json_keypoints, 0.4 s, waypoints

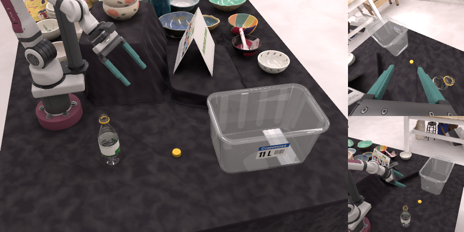R 203 291 301, 39 56 -73, 59 -76 -27, 66. Camera 1092 224 966, -70 15 -69, 22 98 -1
{"arm": {"points": [156.4, 223.5, 388.9, 177.4, 323.4, 312.6, 228.1, 257.8, 289.3]}}

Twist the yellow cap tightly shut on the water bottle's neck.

{"arm": {"points": [209.7, 284.9, 325.8, 234.4, 366.5, 233.6, 251.8, 299.1, 208.3]}}
